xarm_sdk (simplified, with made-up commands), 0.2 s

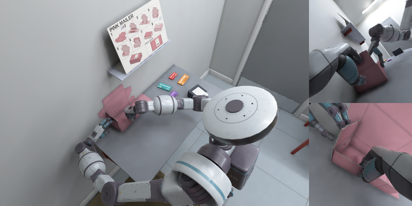R 702 -3 898, -2 2 -100, 100 4 -2, 0, tips 22 46 153, 30 64 154, 7 64 154. L 758 159 945, 8 -85 -51, -5 51 -86, 57, tips 22 -19 153, 30 -97 155, 6 -97 155. Base. Camera -16 449 2212, 41 -42 -81, -76 -65 -5
right.set_servo_cartesian([701.7, -3.1, 898.3, -178.7, -1.0, 92.5])
right.set_gripper_position(0)
right.move_thumb(21.9, 46.2, 152.6)
right.move_index(29.7, 63.7, 153.6)
right.move_middle(6.6, 63.8, 153.5)
left.set_servo_cartesian([757.5, 158.8, 945.0, -120.8, 0.1, -174.6])
left.set_gripper_position(409)
left.move_thumb(21.6, -19.1, 153.0)
left.move_index(30.2, -96.7, 155.1)
left.move_middle(6.0, -96.7, 154.7)
base.move(0.0, 0.0, 0.0)

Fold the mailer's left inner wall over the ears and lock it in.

right.set_servo_cartesian([700.0, -3.7, 898.9, -179.0, -1.1, 92.5])
right.move_thumb(24.4, 77.9, 138.5)
right.move_index(28.5, 49.6, 147.6)
right.move_middle(6.9, 60.6, 151.6)
left.set_servo_cartesian([758.6, 158.6, 943.4, -120.8, 0.0, -174.7])
left.set_gripper_position(406)
left.move_thumb(21.8, -18.7, 153.0)
left.move_index(30.5, -97.0, 155.2)
left.move_middle(6.0, -96.6, 154.7)
